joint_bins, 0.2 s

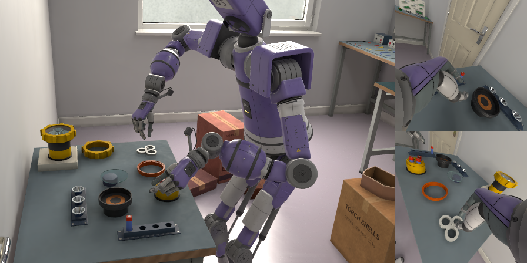R joints 42 89 -57 127 59 -23 27, 345 -255 73, -9 19 -98, 90 43 0, 6, tips 15 31 124, 16 61 125, 6 44 74, -10 40 66. L joints 17 34 -27 128 -24 -69 126, 477 190 112, 72 -38 -58, -47 -88 0, 15, tips 15 -26 124, 15 -68 125, 6 -43 73, -10 -40 66. Torso joints 465. Base. Camera 880 1245 794, -42 -82 -40, -90 43 6

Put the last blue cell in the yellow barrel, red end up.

128 128 128 128 128 128 128 17 128 128 128 128 128 128 128 128 128 128 128 128 134 158 140 104 165 173 127 41 128 128 128 128 128 128 128 128 128 128 128 128 128 128 128 128
